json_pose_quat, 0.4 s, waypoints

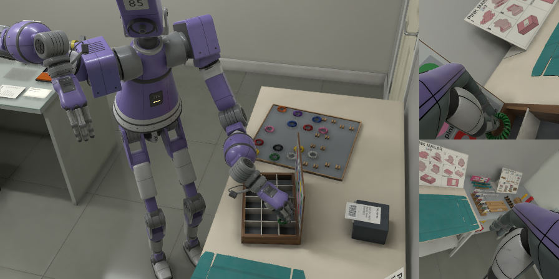R 431 -321 572, 0 0 -100, 100 0 0, 96, tips 15 -12 123, 21 106 124, 4 106 125, -13 107 122. L 625 220 82, 28 35 -89, -89 -26 -38, 0, tips 16 -39 124, 16 -57 125, 6 -44 69, -10 -41 61. Base. Camera 1574 -434 1397, -71 30 -64, 43 90 -6
{"right": {"position": [0.431, -0.321, 0.572], "rotation": [0.000, -0.707, -0.707, 0.000], "gripper": 0.096, "thumb": [0.015, -0.012, 0.123], "index": [0.021, 0.106, 0.124], "middle": [0.004, 0.106, 0.125], "ring": [-0.013, 0.107, 0.122]}, "left": {"position": [0.625, 0.220, 0.082], "rotation": [0.232, -0.793, 0.564, -0.014], "gripper": 0.000, "thumb": [0.016, -0.039, 0.124], "index": [0.016, -0.057, 0.125], "middle": [0.006, -0.044, 0.069], "ring": [-0.010, -0.041, 0.061]}, "base": [0.000, 0.000, 0.000]}

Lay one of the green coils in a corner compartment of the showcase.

{"right": {"position": [0.431, -0.321, 0.571]}, "left": {"position": [0.641, 0.215, 0.072], "rotation": [0.233, -0.792, 0.564, -0.016], "thumb": [0.016, -0.043, 0.123], "index": [0.016, -0.053, 0.124]}}
